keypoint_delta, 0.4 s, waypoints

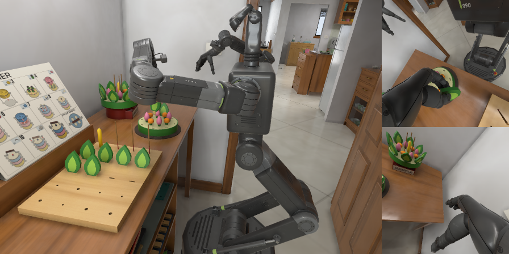R 101 264 1459, 0 100 0, -81 0 58, 96, tips 15 -12 123, 21 106 124, 4 106 125, -13 107 122, -28 104 102. L -135 318 1019, -15 96 -21, -62 -26 -74, 4, tips 15 -38 124, 23 -57 125, 6 -57 125, -10 -42 56, -22 -42 51. Base. Camera 536, 2 40 92, 100 -5 0

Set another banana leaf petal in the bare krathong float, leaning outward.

R500500500500500500500500500 L555523644493501517492499506t502486495i499507497m500507496r500500500l500500500 B500500500
